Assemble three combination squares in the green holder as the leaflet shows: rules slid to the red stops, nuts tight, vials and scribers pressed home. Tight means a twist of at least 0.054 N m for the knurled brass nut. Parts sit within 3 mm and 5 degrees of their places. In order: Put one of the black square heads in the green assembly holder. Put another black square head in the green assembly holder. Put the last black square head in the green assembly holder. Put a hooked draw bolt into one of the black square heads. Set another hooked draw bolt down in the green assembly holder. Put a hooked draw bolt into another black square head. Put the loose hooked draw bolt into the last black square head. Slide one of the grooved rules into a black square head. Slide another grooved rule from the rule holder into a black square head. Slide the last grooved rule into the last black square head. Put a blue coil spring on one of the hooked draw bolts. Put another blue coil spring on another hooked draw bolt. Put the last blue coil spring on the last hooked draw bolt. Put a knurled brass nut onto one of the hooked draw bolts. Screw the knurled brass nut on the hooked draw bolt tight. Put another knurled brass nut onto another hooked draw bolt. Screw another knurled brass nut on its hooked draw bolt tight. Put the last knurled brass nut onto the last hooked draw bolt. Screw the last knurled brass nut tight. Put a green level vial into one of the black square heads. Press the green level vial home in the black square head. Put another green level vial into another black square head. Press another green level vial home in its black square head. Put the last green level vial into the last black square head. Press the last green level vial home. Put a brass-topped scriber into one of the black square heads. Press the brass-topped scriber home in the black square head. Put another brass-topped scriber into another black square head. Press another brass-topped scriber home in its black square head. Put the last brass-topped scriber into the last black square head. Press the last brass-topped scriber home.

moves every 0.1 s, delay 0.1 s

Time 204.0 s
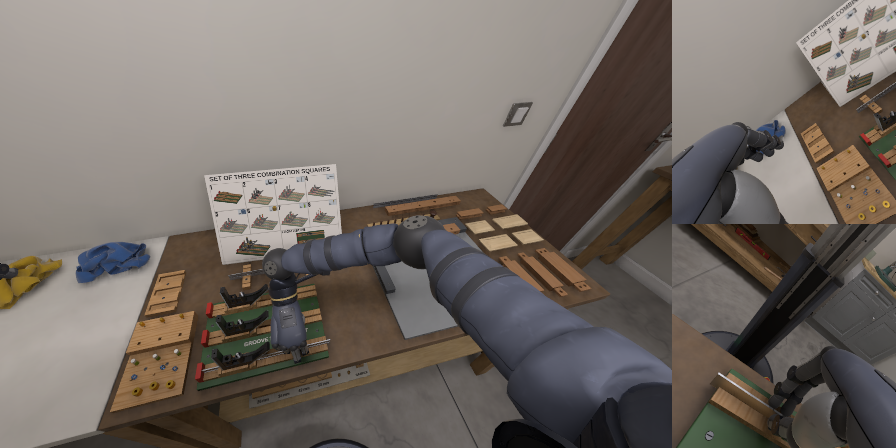C542 R479660311501600495523494403004t515537625i524556625m506556624r490541556l478542551e539581326 L392569287500600500524500403096t515512623i521394624m504394625r487393622l472396602e366556197

hold
Re502504499
Re504512497
Rt500499499r500499502l500499501e506518495
Ri500501500l501498502e507521493
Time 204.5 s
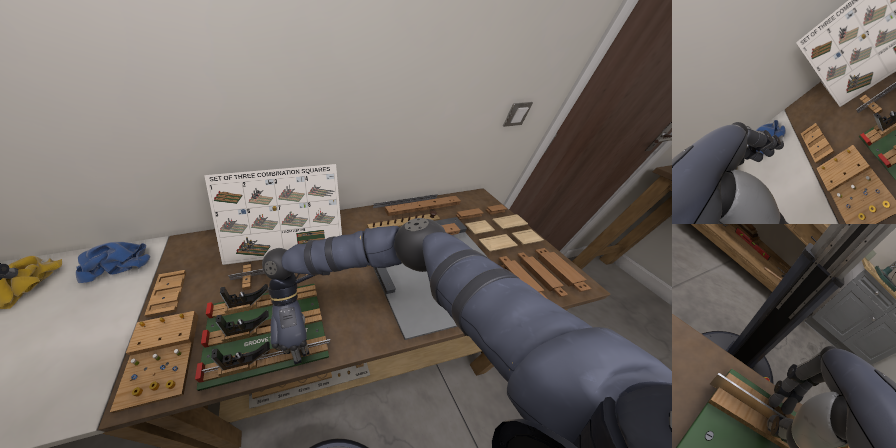C542 R479659311501600495523494403006t515536625i524557625m506558625r490541556l478542551e540584325 L392569287500600500524500403096t515512623i521394624m504394625r487393622l472396602e366556197

R503497501t500499500l501498503e509517494
R512485504500501500500r500500504l500499504
R517476507500505500500i500501501m500501501r500499504
R510481515500516500500l500500502
R498492520500527500500r500501504l500501503
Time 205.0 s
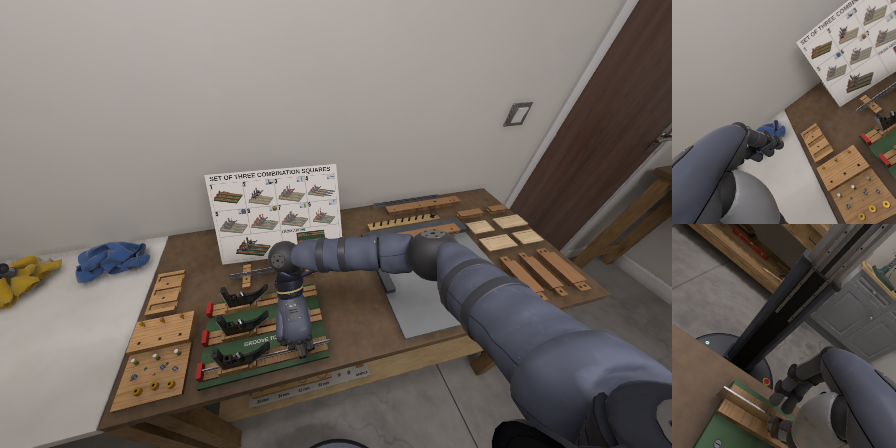C542 R483654313501600495520495402008t515535624i524558625m506558625r490540561l478539555e548588325 L392569287500600500523500403096t515512623i521394624m504394625r487393622l472396602e366555197

R492497522499532500500r500501504
R490498523499532500500l500500503e516500500
R490498522499532500500e516499500
R490498522500532500500l501499502e516500499
R491499522500533500500e517502498
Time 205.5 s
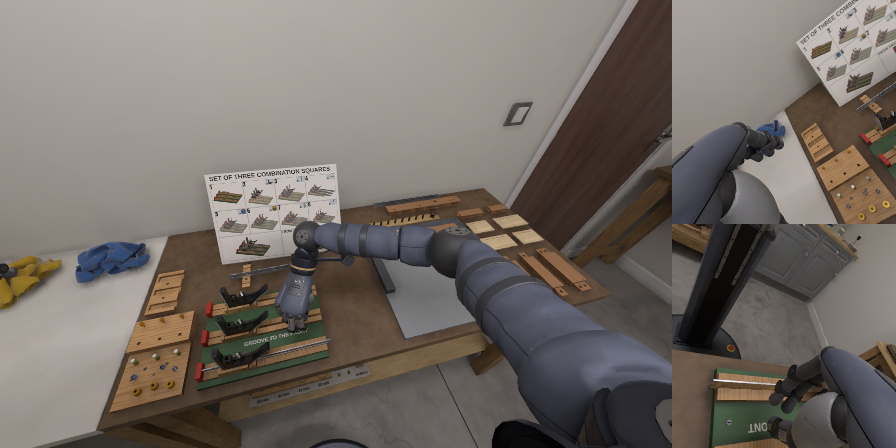C542 R480651324498600494465493407009t515535625i524559626m506559626r490540565l478540559e557588325 L392569287500600500524500403096t515512623i521394624m504394625r487393622l472396602e366555197

R490499522500533501500e517501498
R490499522500532501500e516504497
R490498522500532501500e515505496
R489499521500532501500e513502497
R489499521500532501500
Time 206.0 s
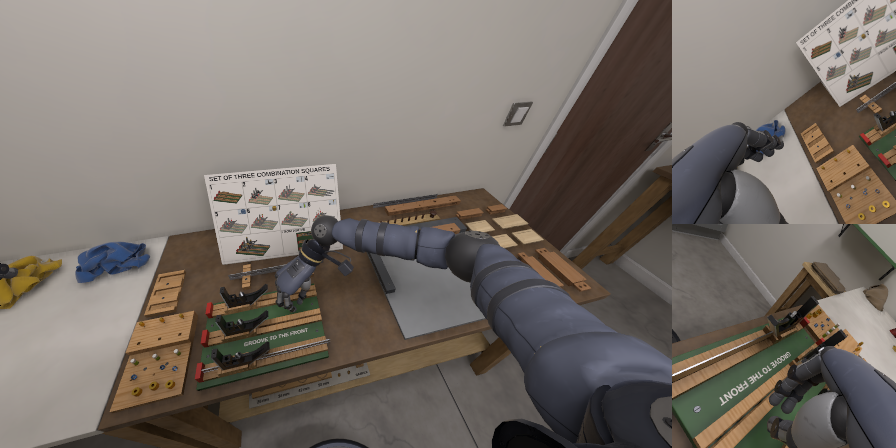C542 R474650336494600496417493444009t515535625i524559626m506559626r490540566l479539560e565589323 L392569287500600500524500403096t515512623i521394624m504394625r487393622l472396602e366555197

R490499521500532501500
R490499522501533500500
R489500521501533500500
R489500521500532501500
R489500521500532501500
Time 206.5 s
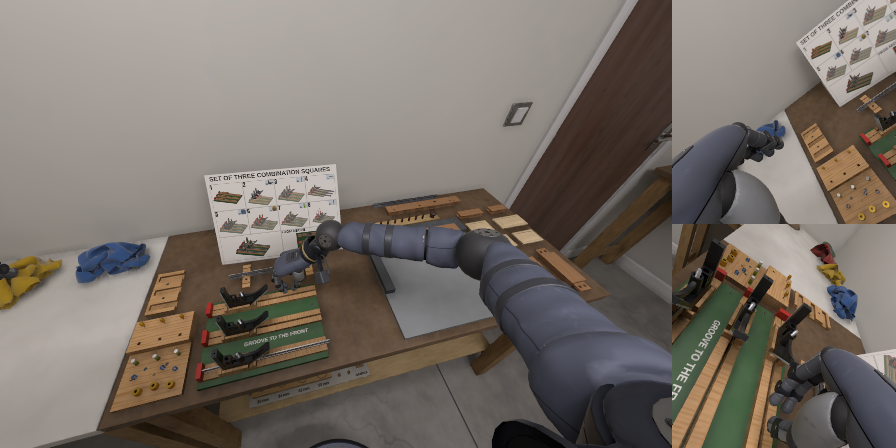C542 R468650349492600501400492502009t515535625i524559626m506559626r490540566l479539560e569587324 L392569287500600500524500403096t515512623i521394624m504394625r487393622l472396602e366555197

R489499521500533501500
R488499521500533501500
R489501522501533500500
R489502522501533500500e475515496
R489501521501534500500
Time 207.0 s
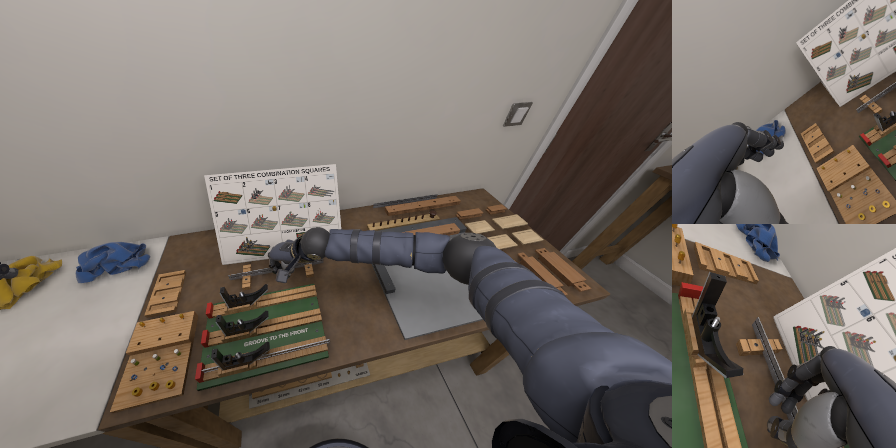C542 R462650361492600505419491558009t515535625i524559626m506559626r490540566l479539560e562591323 L392569287500600500524500403096t515512623i521394624m504394625r487393622l472396602e366555197

R489502521500534500500e465509496
R489503521500532500500e461504496
R490507519501528499500e461503494
R493511514501523499500e466505492
R497508506500514499500e480504494
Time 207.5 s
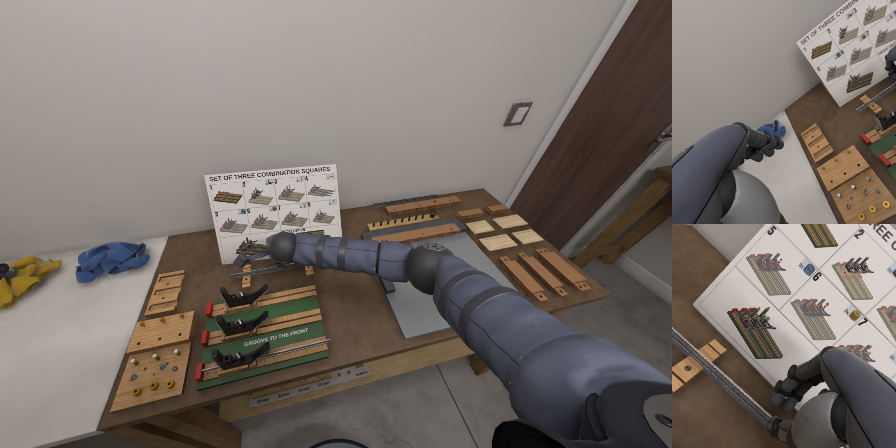C542 R456651372496599510465489593009t515535625i524559626m506559626r490540566l479539560e544595321 L392569287500600500524500403096t515512623i521394624m504394625r487393622l472396602e366555197

R500503501e493501498
hold
R501500500
R500502500
R500509501
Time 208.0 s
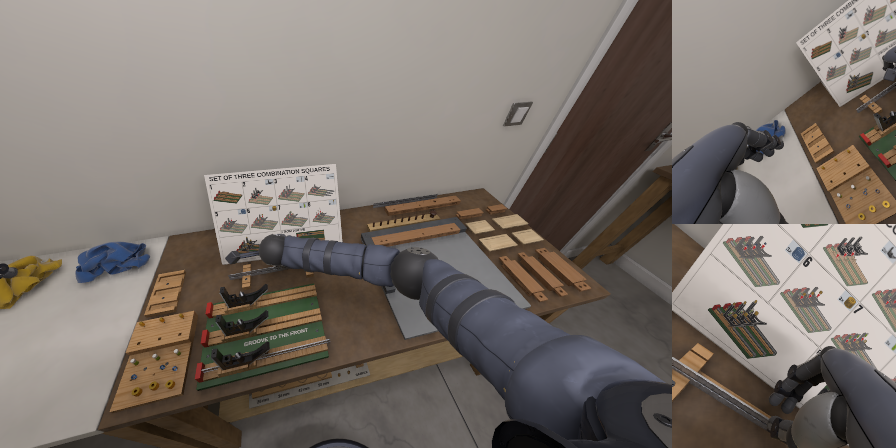C542 R455653374498599510477490597009t515535625i524559626m506559626r490540566l479539560e539596319 L392569287500600500524500403096t515512623i521394624m504394625r487393622l472396602e366555197

R500516502
R501518501
R500514500
R501508500
R500502500
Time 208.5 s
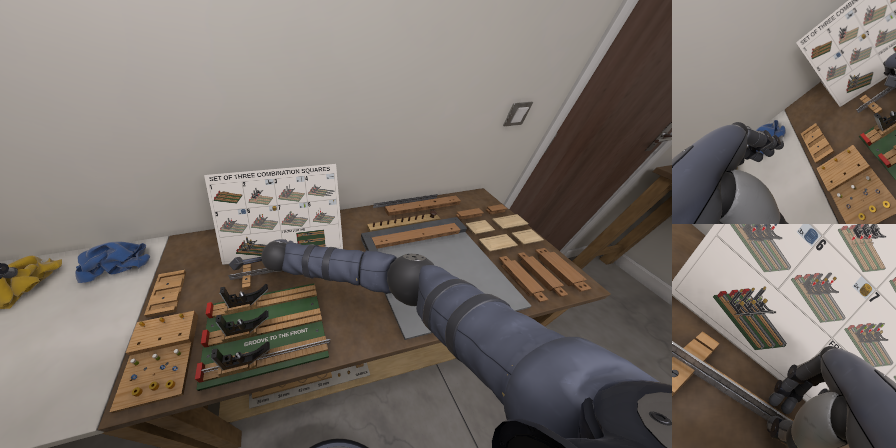C542 R455660374498599510477490597009t515535625i524559626m506559626r490540566l479539560e537598317 L392569287500600500524500403096t515512623i521394624m504394625r487393622l472396602e366555197

hold
hold
Rt500505500i500494500m500494500
hold
Rt500505500i500493500m500494500
Ri499498499m500499499
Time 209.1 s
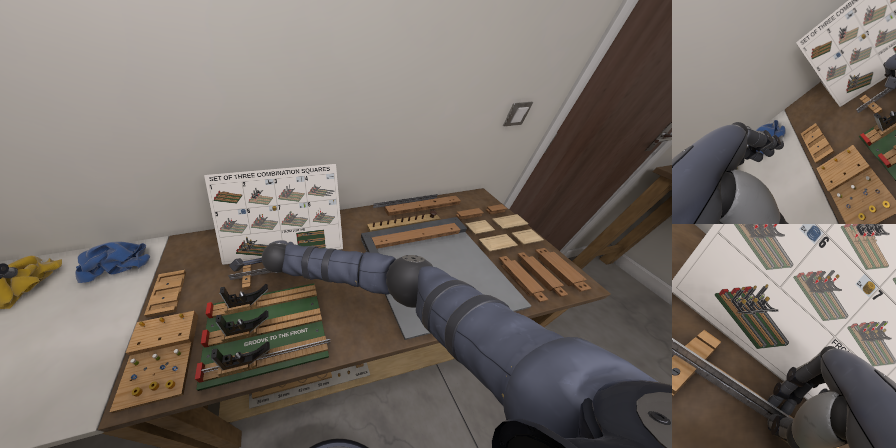C542 R455661374498599510477490597002t515538625i524555626m506555626r490540566l479539560e537599317 L392569287500600500523500403096t515512623i521394624m504394625r487393622l472396602e366555197

Rt501508497i498496498m500497498r500500499l500500499
Rt502515494i498493496m499494496r500500497l500500497
R501498500t502519492i498491496m499492496l501500497
R500489500t502517493r500500497
R502478501t502517493i498490496m499492496r500500497l501501497
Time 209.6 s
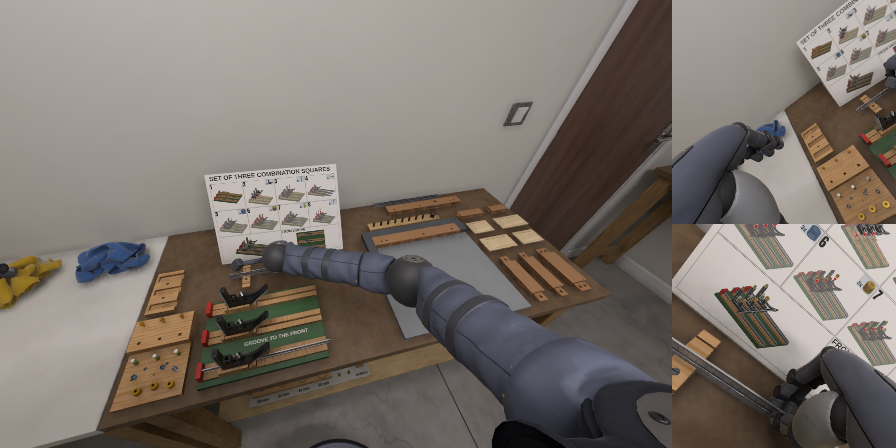C542 R456661374498599510477490597000t515541624i524553625m506553625r490540563l479539557e537599317 L392569287500600500524500403096t515512623i521394624m504394625r487393622l472396602e366555197

R509467505e515486511
R518462506r500500497e523484513
R528463502i497491497r500500497l500500498e533486512
R536468495e541489509
R541473488500500499500r500501498l500500498e545491505
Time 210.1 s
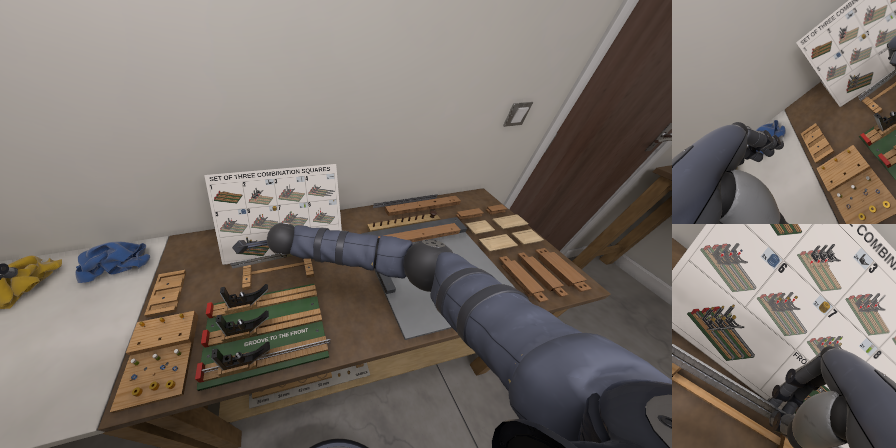C542 R463645376498599510477489597000t515541624i525552625m505553625r491540559l479540554e547592322 L392569287500600500523500403096t515512623i521394624m504394625r487393622l472396602e366555197

R542478481e545494501
R541483475500500499500e545496497
R540488471t502517493r499501499l500501499e543497494
R539493468500500499500e541498491
R538498466e538499489
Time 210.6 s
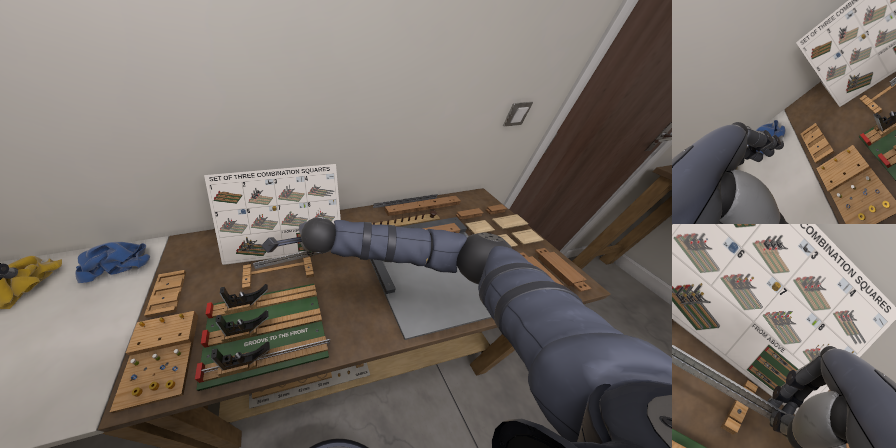C542 R485633365499599511477489597000t515541624i524552626m505553625r490541557l479540552e572589322 L392569287500600500523500403096t515512623i521394624m504394625r487393622l472396602e366555197

R535505463499500498500r500501499l500501499
R530513462
R521523461
R513530464
R503534473e502516489
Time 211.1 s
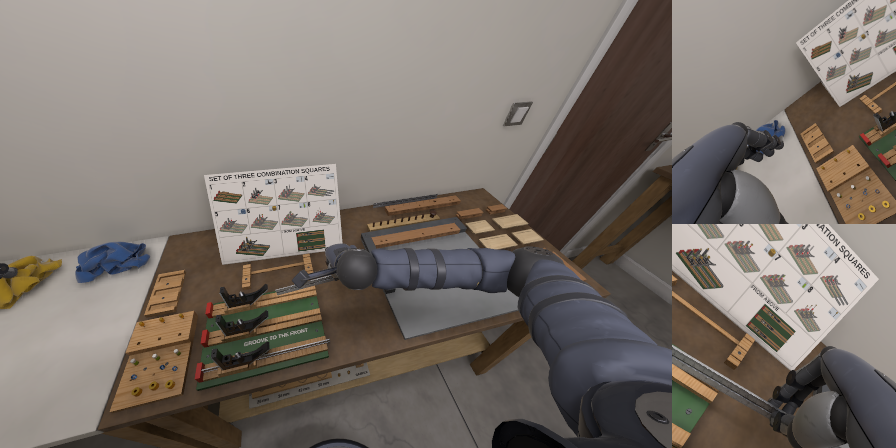C542 R502638346501599511476489597000t515541624i524552626m505553625r490542556l478542551e589592314 L392569287500600500523500403096t515512623i521394624m504394625r487393622l472396602e366555197

R498532483500500499500e496514493
R497520491
hold
hold
R500500500
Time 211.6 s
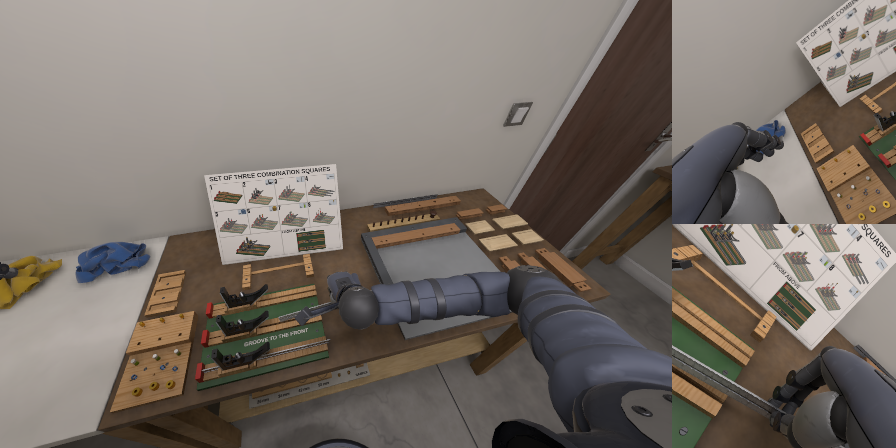C542 R502651337502599511476489597000t515541624i524552626m505553625r490542556l478542551e589598311 L392569287500600500523500403096t515512623i521394624m504394625r487393622l472396602e366555197

R500506500500502501500
R500512499501504501500
R499514498
R496512498
R494507498
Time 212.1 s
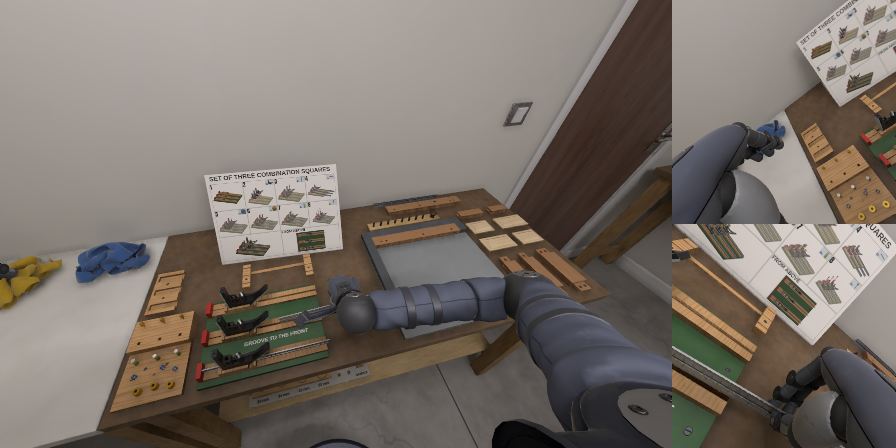C542 R502655337501599512480488597000t515541624i524552626m505553625r490542556l478542551e588601309 L392569287500600500524500403096t515512623i521394624m504394625r487393622l472396602e366555197

R494503499t501517493i497490496m501493497r500501500
R494501500500500501500
R493501500
R493501499
R493502499
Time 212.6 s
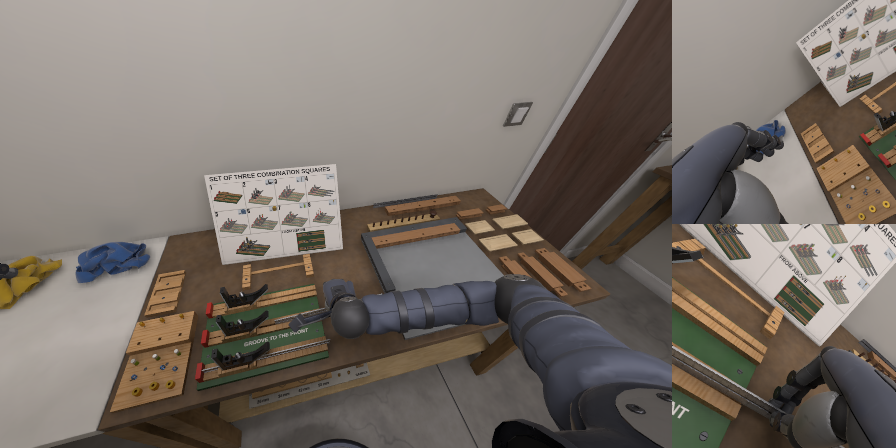C542 R498657336500599512480488597000t514541624i523552626m507553625r490543556l478542551e584603309 L392569287500600500524500403096t515512623i521394624m504394625r487393622l472396602e366555197

R490504497499500501500
R487504495499500502500e490504502
R491502496500500502500
hold
R500500499
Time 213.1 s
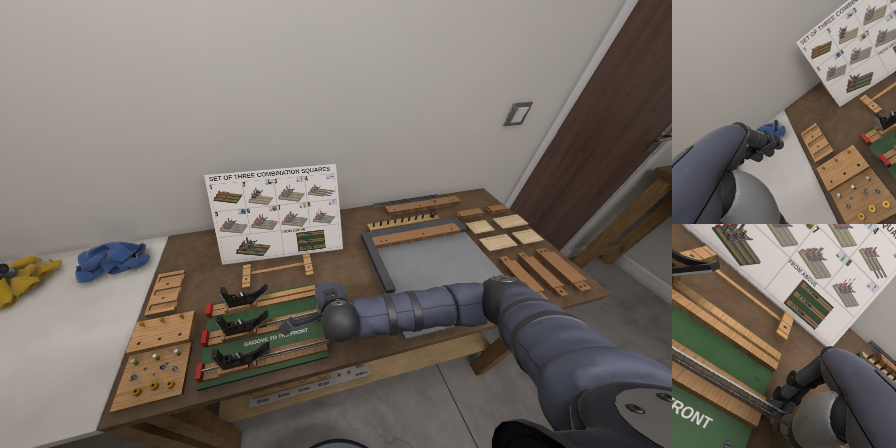C542 R493659335498599511480489597000t514541624i523552626m507553625r490543556l478542551e580605310 L392569287500600500524500403096t515512623i521394624m504394625r487393622l472396602e366555197

hold
hold
hold
R487501498498500500500
R475503495496500500500
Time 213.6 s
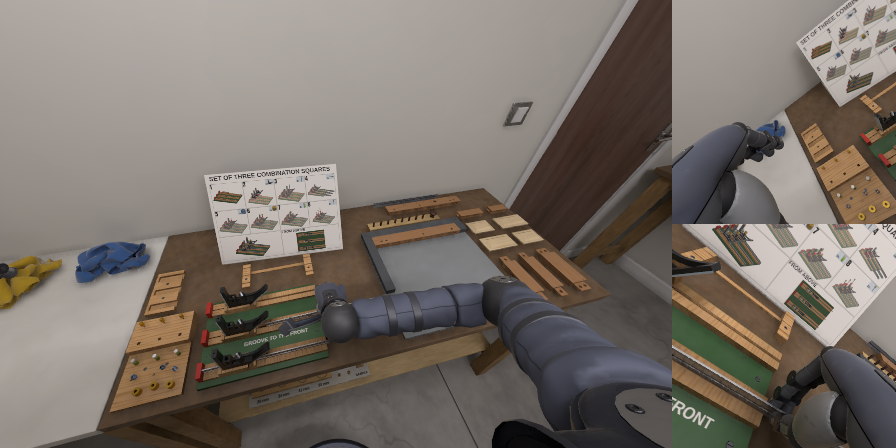C542 R493659335498599511480488597000t514541624i523552626m507553625r490543556l478542551e580605310 L392569287500600500523500403096t515512623i521394624m504394625r487393622l472396602e366555197

R473502493
R476500494e477504503
R478499494e478502503
R478499494e478503502
R475499493
